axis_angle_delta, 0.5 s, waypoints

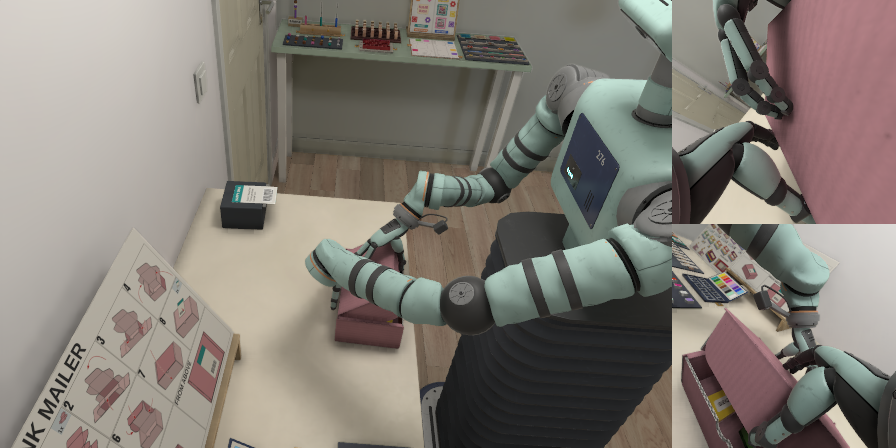R 411 -22 116, -2 27 -96, 96 28 6, 81, tips 13 -7 103, 17 84 105, 4 90 105. L 506 -12 52, 0 0 -100, 6 100 0, 81, tips 13 11 103, 18 -78 107, 3 -90 105. Base. Camera 521 779 907, 0 -77 -64, -100 -5 6

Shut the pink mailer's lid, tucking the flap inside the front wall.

right position: 0.0 0.0 -0.2; rotation: -0.48 0.69 0.54 0.4; gripper: 6.7; thumb: -0.3 0.2 0.0; index: 0.0 -1.0 0.2; middle: 0.0 0.0 0.0
left position: 0.0 0.1 -0.2; rotation: 0.47 -0.32 -0.82 0.4; thumb: 0.0 0.0 0.1; index: 0.0 0.0 0.0; middle: 0.0 0.0 0.0
base: 0.0 0.0 0.0
